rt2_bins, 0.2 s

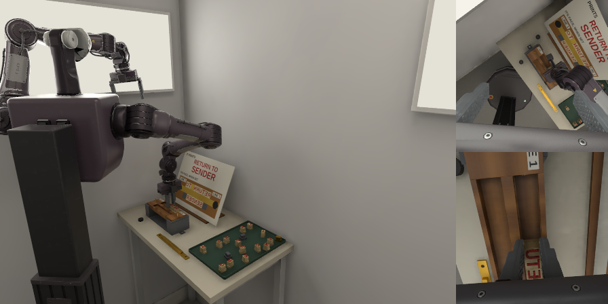R 419 -211 92, 0 0 -100, 70 -71 0, 19. L 451 -43 613, 13 -9 -99, 9 -99 10, 110. Base. Camera -885 -577 738, 96 6 -28, 6 -100 -1

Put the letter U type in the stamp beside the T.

0 128 127 126 128 128 128 230 128 128 128 128 128 128 0 128 128 128
